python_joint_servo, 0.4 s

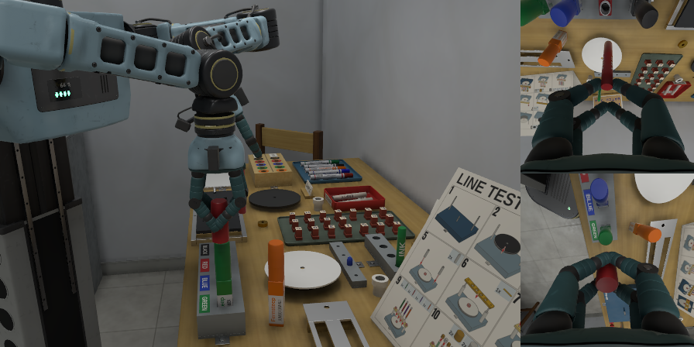R joints 101 25 -109 93 -81 76 -144, 481 -72 214, 0 0 -100, 88 48 0, 0, tips 19 -1 128, 19 7 131, -19 0 127, -19 -6 132. L joints 98 31 -98 122 73 -98 35, 429 108 264, 36 25 -90, -58 82 0, 9, tips 19 12 130, 19 -13 130, -19 -4 127, -19 6 128. Torso joints 775. Base. Camera 865 -627 487, -47 84 -29, 88 48 -2
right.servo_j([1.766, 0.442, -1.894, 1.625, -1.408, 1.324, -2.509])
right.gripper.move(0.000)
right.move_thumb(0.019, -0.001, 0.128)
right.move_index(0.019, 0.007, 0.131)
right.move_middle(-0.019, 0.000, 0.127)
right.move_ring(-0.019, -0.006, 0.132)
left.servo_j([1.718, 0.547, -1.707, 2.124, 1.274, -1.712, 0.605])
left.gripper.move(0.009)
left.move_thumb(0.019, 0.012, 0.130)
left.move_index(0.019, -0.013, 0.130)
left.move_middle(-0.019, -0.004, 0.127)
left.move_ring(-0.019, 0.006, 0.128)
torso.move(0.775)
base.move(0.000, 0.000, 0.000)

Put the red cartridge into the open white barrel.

right.servo_j([1.769, 0.442, -1.892, 1.626, -1.406, 1.326, -2.509])
right.move_thumb(0.018, 0.032, 0.099)
right.move_index(0.019, -0.042, 0.074)
right.move_middle(-0.019, -0.041, 0.078)
right.move_ring(-0.019, 0.043, 0.070)
left.servo_j([1.666, 0.417, -1.753, 2.146, 1.246, -1.713, 0.771])
left.gripper.move(0.000)
left.move_thumb(0.019, -0.002, 0.124)
left.move_index(0.019, 0.008, 0.119)
left.move_middle(-0.019, 0.009, 0.120)
left.move_ring(-0.019, -0.008, 0.121)
torso.move(0.774)
